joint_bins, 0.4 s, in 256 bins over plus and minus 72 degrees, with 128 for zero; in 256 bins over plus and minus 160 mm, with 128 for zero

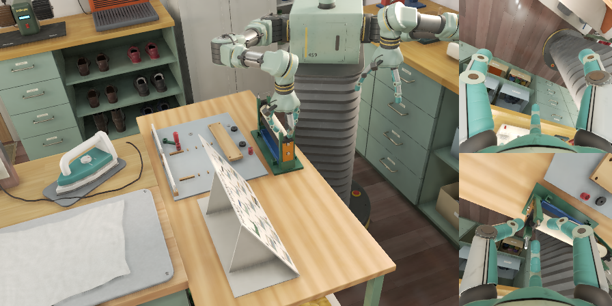R joints 99 22 -89 82 -120 117 -6, 547 -95 1069, -4 2 -100, -89 -46 3, 44, tips 0 -30 147, 26 15 146, -26 15 146. L joints 109 47 -81 117 -115 130 -62, 400 211 1154, 0 0 -100, 0 -100 0, 142, tips 0 82 147, 71 -41 147, -71 -41 147. Torso joints 399. Base. Camera 1751 65 1875, -77 -23 -59, -23 97 -9

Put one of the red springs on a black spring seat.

131 143 126 141 128 137 119 79 128 128 128 128 128 128 128 128 128 128 128 128 128 128 128 128 255 128 128 128 128 128 128 128 128 128 128 128 128 128
